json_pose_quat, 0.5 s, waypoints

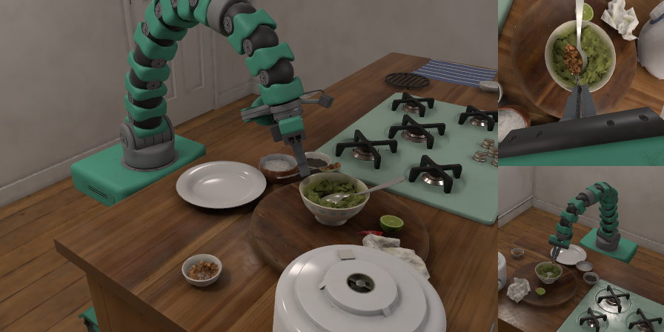R 654 -81 1032, 40 -4 -92, 53 -80 27, 5. Camera 1066 -813 1509, -53 69 -49, 79 61 0
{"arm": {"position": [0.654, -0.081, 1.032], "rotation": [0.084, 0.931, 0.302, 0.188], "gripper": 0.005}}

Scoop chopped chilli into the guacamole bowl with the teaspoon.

{"arm": {"position": [0.660, -0.080, 1.038], "rotation": [0.261, 0.899, 0.324, 0.139], "gripper": 0.000}}
